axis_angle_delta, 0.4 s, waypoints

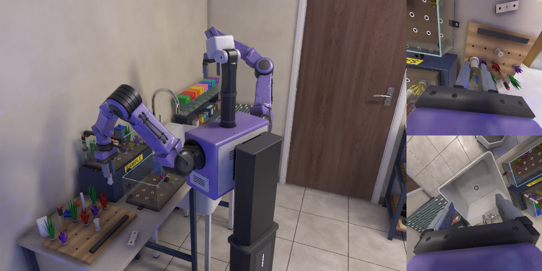R 473 -347 538, 0 0 -100, 0 100 0, 94. L 435 350 221, 0 1 -100, -38 92 0, 23. Base. Camera -699 858 929, 66 -63 -41, -70 -72 -1

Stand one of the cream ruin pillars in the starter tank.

right position: 0.0 0.0 0.0
left position: 0.7 -15.7 -2.1; rotation: -0.92 0.28 -0.28 0.4; gripper: 2.0
base: 0.0 0.0 0.0
